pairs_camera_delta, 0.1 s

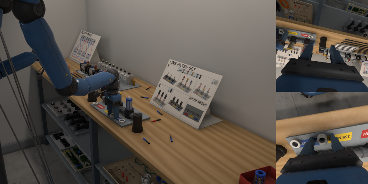R -137 123 1614, 0 94 35, -58 -29 76, 54. L -425 -57 1690, 46 65 60, -58 -29 76, 55. Base. Camera 711, 0 -94 -35

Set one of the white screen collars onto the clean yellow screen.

R: position x=+0 y=+0 z=+1 grip=-31 | L: position x=+0 y=+0 z=+0 | base forward=+0 left=+0 turn_left=+0.0
